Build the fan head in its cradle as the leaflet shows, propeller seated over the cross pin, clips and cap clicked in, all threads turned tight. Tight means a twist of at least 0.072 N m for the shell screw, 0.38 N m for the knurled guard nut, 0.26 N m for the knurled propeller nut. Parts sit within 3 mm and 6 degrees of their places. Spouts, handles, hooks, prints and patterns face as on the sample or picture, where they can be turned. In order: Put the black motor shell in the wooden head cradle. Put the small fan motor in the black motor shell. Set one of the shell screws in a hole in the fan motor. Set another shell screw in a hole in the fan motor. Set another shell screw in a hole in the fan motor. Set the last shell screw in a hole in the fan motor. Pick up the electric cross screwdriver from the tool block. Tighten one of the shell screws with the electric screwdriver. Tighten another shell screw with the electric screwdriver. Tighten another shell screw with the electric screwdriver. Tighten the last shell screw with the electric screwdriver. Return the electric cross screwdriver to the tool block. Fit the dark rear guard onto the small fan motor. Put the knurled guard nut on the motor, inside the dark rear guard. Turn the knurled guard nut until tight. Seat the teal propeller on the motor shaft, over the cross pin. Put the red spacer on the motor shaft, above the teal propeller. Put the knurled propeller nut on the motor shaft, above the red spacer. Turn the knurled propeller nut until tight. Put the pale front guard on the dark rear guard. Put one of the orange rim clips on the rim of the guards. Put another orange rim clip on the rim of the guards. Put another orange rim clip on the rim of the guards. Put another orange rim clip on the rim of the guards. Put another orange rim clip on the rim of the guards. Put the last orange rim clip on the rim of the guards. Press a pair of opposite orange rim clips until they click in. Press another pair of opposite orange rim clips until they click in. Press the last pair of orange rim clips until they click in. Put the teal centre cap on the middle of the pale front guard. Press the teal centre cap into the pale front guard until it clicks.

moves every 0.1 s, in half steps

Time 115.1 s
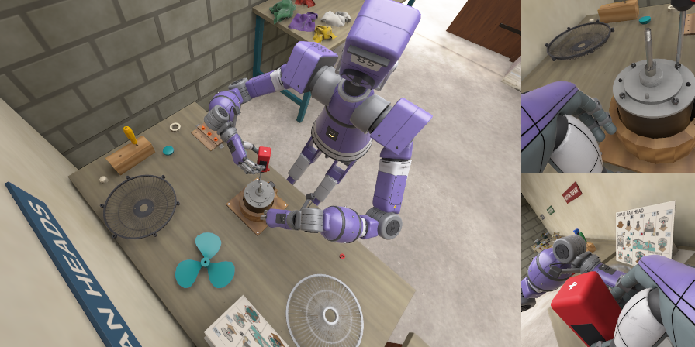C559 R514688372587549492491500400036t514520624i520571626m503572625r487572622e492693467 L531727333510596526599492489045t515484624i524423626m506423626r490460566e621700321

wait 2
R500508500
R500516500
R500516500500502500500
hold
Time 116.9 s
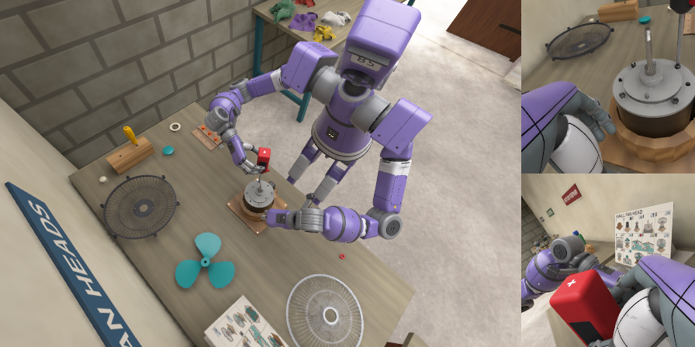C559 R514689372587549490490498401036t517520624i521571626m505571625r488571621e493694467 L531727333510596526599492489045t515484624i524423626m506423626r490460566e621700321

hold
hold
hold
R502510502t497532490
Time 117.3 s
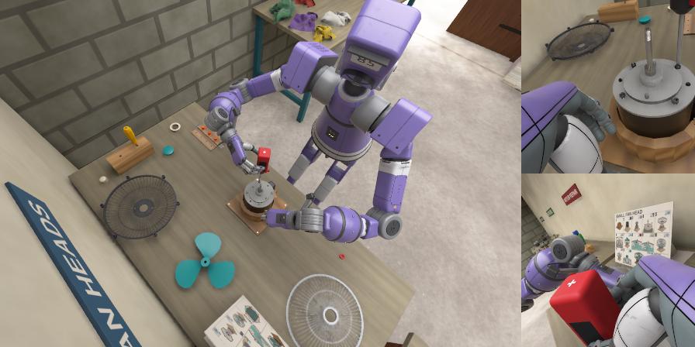C559 R514689372587549490490499401036t517520624i521571626m505571625r488571621e493694467 L531727333510596526599492489045t515484624i524423626m506423626r490460566e621700321

hold
hold
R500510500
hold
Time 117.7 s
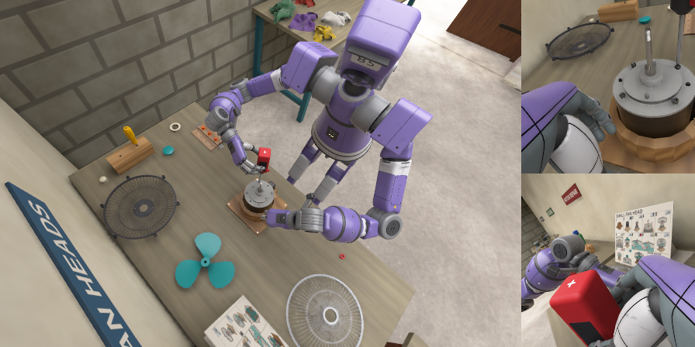C559 R514689372587549490490499401036t516520624i521571626m505571625r488571622e493694467 L531727333510596526599492489045t515484624i524423626m506423626r490460566e621700321

hold
hold
hold
R500510500
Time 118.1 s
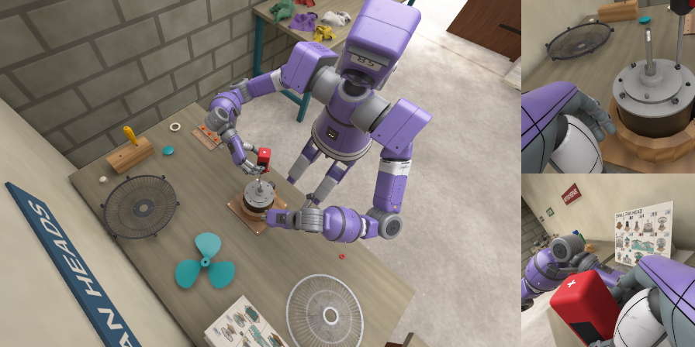C559 R514689372587549490490499401036t516520624i521571626m505571625r488571622e493694467 L531727333510596526599492489045t515484624i524423626m506423626r490460566e621700321

hold
hold
hold
Rt496532490
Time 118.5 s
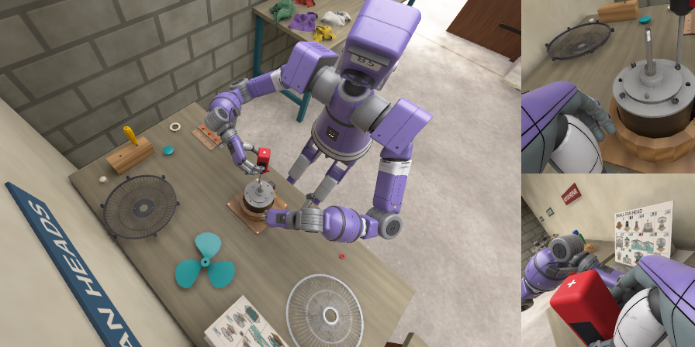C559 R514689372587549490490499401036t516520624i521571626m505571625r488571622e493694467 L531727333510596526599492489045t515484624i524423626m506423626r490460566e621700321

R502510500
hold
hold
hold
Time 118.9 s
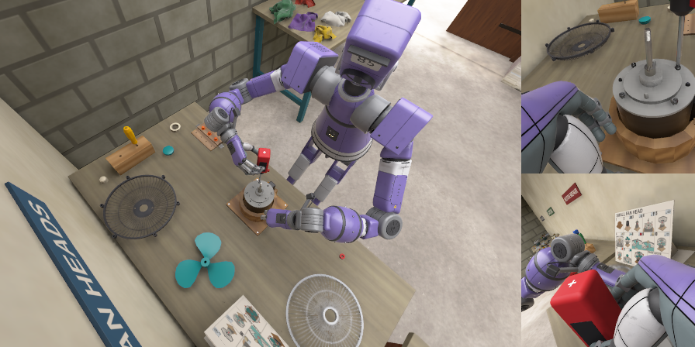C559 R514689372587549491490499400036t515520624i521571626m505572625r488572622e493694467 L531727333510596526599492489045t515484624i524423626m506423626r490460566e621700321

hold
hold
hold
R502512500t499530491i500480494m500489497
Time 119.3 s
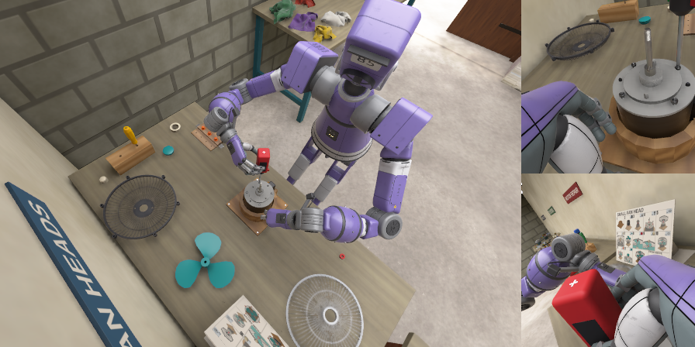C559 R514689372587549492491499400036t513521624i521571626m505573626r488574622e493693466 L531727333510596526599492489045t515484624i524423626m506423626r490460566e621700321

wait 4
Rt501530492m500488496
hold
hold
R502508498500496500500
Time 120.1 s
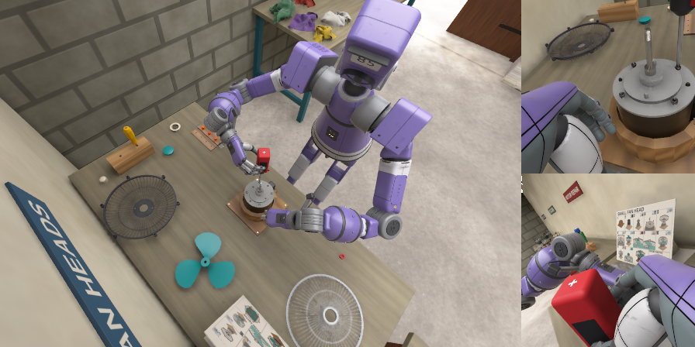C559 R514689372587549492491499400036t514521624i522571626m505573626r488574622e493693466 L531727333510596526599492489045t515484624i524423626m506423626r490460566e621700321

R502504498500488500500
R501504496500478500500
R501500496498472502500
R501488496498476500500t501531490
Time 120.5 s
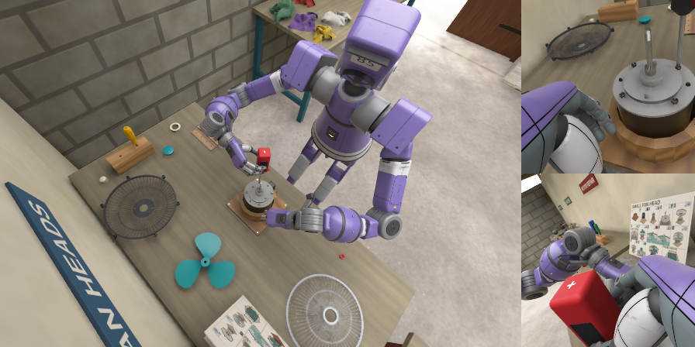C559 R514689372587549505506499400036t515519625i522570626m505571625r488572622e491694459 L531727333510596526599492489045t515484624i524423626m506423626r490460566e621700321

R499474494500486500500
R488466486500500500500
R472472474500512500500
R453482456498524498500
